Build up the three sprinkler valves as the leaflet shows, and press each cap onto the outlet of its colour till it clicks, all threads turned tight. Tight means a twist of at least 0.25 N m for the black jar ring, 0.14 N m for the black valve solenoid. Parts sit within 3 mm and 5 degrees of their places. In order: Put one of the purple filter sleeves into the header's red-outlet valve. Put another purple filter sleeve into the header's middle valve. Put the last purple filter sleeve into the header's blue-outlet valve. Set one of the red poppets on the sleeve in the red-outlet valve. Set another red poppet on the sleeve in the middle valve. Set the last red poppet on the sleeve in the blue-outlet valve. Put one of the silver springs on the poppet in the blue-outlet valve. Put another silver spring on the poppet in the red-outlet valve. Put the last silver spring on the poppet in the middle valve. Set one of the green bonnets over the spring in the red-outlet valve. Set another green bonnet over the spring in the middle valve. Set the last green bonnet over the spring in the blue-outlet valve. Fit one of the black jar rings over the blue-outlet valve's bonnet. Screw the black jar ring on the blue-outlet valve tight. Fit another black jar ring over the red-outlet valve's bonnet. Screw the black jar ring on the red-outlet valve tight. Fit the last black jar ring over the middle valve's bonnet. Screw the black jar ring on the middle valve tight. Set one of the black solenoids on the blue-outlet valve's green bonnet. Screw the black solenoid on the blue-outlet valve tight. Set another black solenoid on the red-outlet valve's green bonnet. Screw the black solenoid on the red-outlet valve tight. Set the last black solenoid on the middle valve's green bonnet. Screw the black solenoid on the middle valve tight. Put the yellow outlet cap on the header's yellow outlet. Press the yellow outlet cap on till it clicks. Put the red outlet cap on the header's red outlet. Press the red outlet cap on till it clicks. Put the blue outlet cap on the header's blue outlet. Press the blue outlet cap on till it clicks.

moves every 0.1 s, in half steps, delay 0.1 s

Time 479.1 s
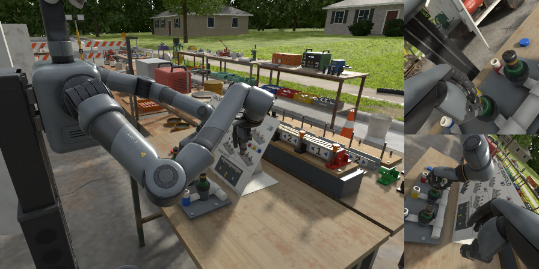C522 R534594449500600500486500599037t516520623i526574624m506574625r487540566e481577368 L485631493499600500597501525021t522470623i525433625m506432624r486458556e434558530

Lt499507500i500495500m500495500r500501502
L500500502500498500500t497512501i501489500m500488500r500501505
L500500500500494500500t497512501i501489500m500488500r500501505
L500498500500478500500t497509501i501493500m500494500r500501506
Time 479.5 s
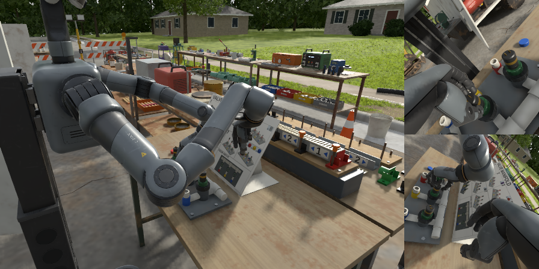C522 R534594449499600500486500599037t516520623i526574624m506574625r487540566e481577368 L485631493499600501596500527038t520478623i526425625m506423625r487459559e434558531

L498496500500458498500t498504500i500498500m500501500r500501505
L498492500500440498500t498502500r500501505e474500544
L496490501498430500500e467500551
L498484500498426500500e456500557
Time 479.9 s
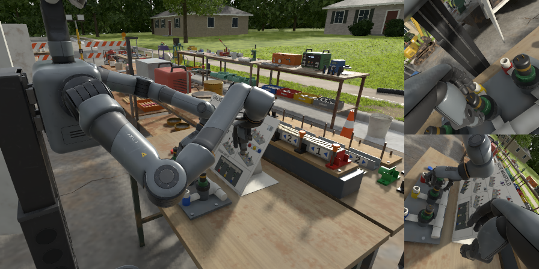C522 R534594449499600500486500599037t516520623i526574624m506574625r487540566e481577368 L485630493500600501581499559047t517485624i526421625m506421625r487460566e429559539

L498482500498426498500
L498478498498434498500
L496474503498444500500
L501466514500458500500
